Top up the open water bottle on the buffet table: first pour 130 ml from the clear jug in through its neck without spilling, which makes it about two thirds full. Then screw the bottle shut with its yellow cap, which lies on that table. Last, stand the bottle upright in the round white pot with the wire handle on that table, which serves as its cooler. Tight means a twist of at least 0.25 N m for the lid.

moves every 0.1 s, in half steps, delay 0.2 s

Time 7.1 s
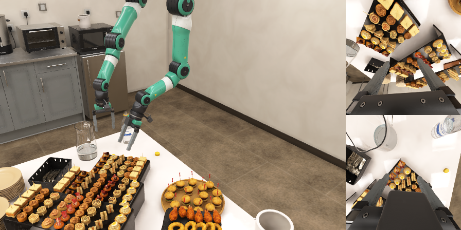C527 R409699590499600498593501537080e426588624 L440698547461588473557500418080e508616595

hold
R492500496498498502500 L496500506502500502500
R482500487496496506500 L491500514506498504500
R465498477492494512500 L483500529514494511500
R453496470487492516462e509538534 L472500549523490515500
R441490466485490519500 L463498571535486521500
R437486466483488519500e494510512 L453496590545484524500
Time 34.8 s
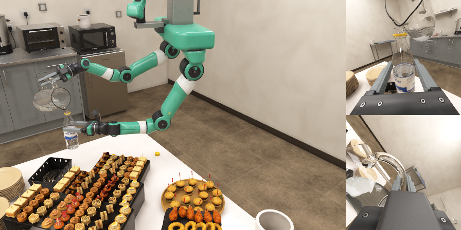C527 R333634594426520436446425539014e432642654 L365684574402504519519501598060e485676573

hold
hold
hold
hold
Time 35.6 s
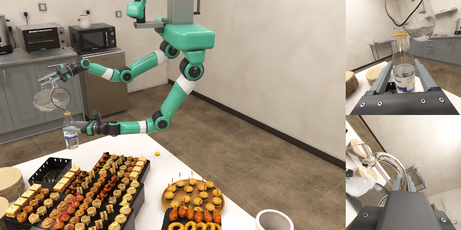C527 R333634594426520436446425539014e432642654 L365684574402504519519501598060e485676573

R500492498502500502500
hold
R502490496502500504500
R504490496504500504500
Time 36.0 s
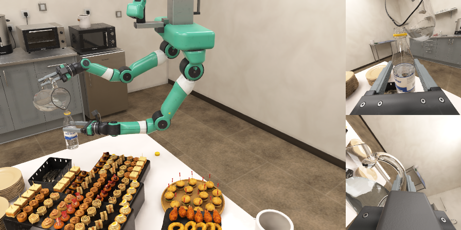C527 R333634594426520436446425539014e432642654 L365684574402504519519501598060e485676573

R506488496504500506500
R506486496504500506500
R504486496504500506500
R502488496
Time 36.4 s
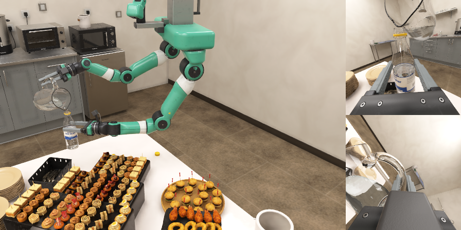C527 R334633593425519436449423537014e433643653 L365684574402504519519501598060e485676573

R502488498504500504500
R502488498
R500490498
R500490498502498502500
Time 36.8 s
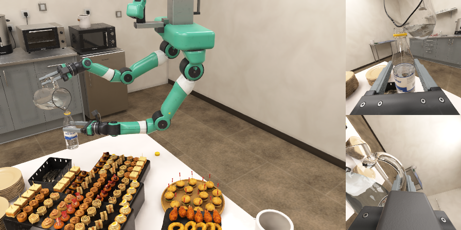C527 R335632593425518437450421536014e433644653 L365684574402504519519501598060e485676573

hold
R500492498502500504500
R500492498
hold
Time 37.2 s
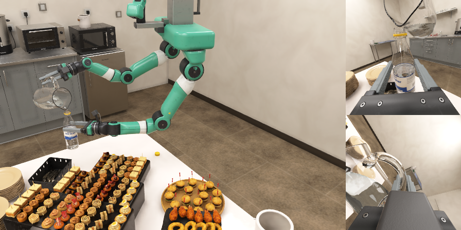C527 R335631593425519436451420534014e433644653 L365684574402504519519501598060e485676573

R500492498
hold
R500492498502500502500
R500492498
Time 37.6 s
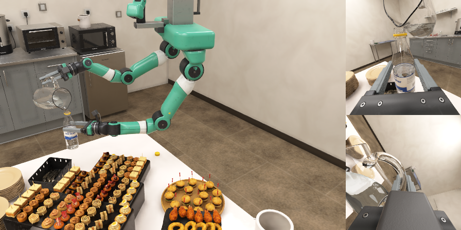C527 R335631592425518437452419534014e434644652 L365684574402504519519501598060e485676573

hold
R498492498
R498492500
R498490500502500502500
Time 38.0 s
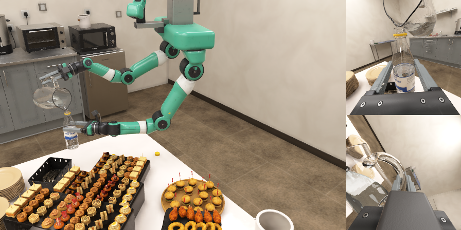C527 R336631592425518437453419534014e434644652 L365684574402504519519501598060e485676573

R500490500
hold
R500492498
R500494498500500502500
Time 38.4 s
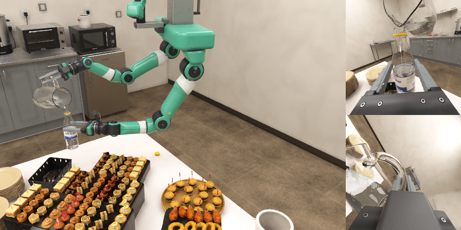C527 R336630592424518437453418533014e434644652 L365684574402504519519501598060e485676573

R500492498
R498492498502500502500
R498492498502500502500
R498492500
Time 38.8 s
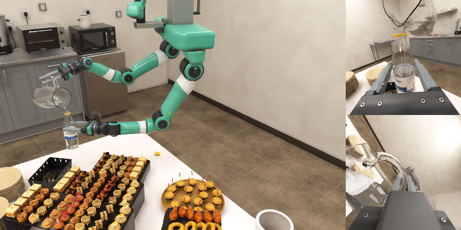C527 R336630592424517437453418533014e434644652 L365684574402504519519501598060e485676573

R500492500502500502500
R500492500
hold
R500492498500500502500
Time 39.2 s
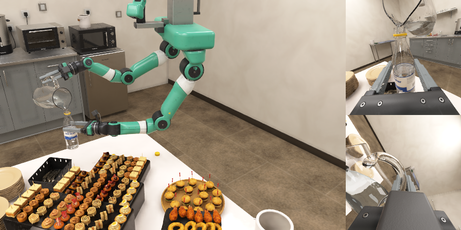C527 R336630592424518437454417532014e434644652 L365684574402504519519501598060e485676573

hold
R500492498502500502500
R498492498502500502500
R498490498
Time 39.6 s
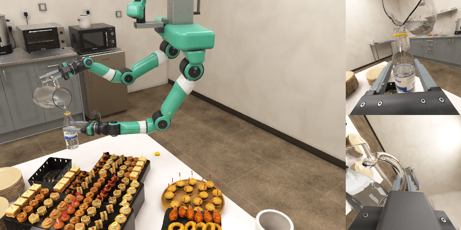C527 R337629591424517437454417532014e434644652 L365684574402504519519501598060e485676573

hold
R500492500500500502500
hold
hold
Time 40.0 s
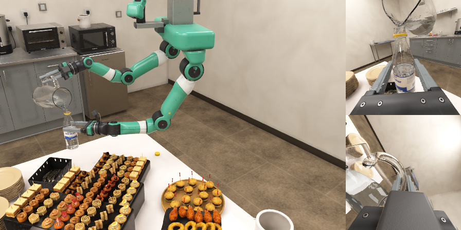C527 R337629591424517437455416531014e434644651 L365684574402504519519501598060e485676573

hold
hold
hold
hold
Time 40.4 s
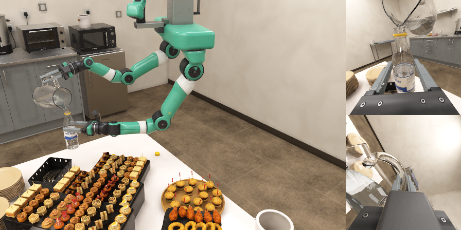C527 R337629591424517437455416532014e434644651 L365684574402504519519501598060e485676573

R498492498502500502500
R500490498
R500490496502500504500
R502490498
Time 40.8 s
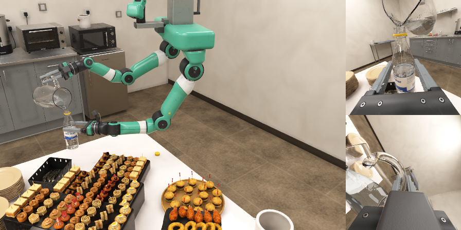C527 R337629591424517437456416531014e434644651 L365684574402504519519501598060e485676573

R500494498502500502500
hold
hold
hold
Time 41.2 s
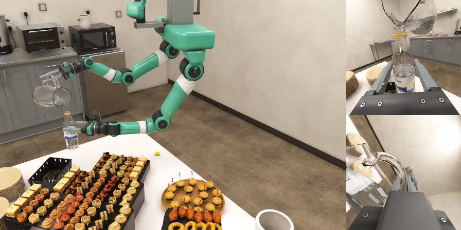C527 R337628591424517438456415531014e434645651 L365685574402504519519501598060e485676573

hold
R500492500502500502500
hold
R500490498502500504500
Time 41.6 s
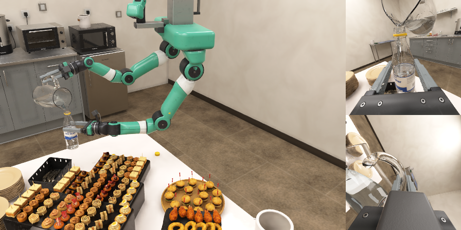C527 R337628591424517438456415530014e434644651 L365684574402504519519501598060e485676573

R500490496
hold
R500492498
hold
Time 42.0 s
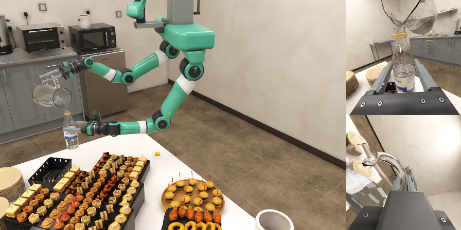C527 R337628591423516438458414530014e434645651 L365684574402504519519501598060e485676573

hold
hold
hold
R498494500502500502500
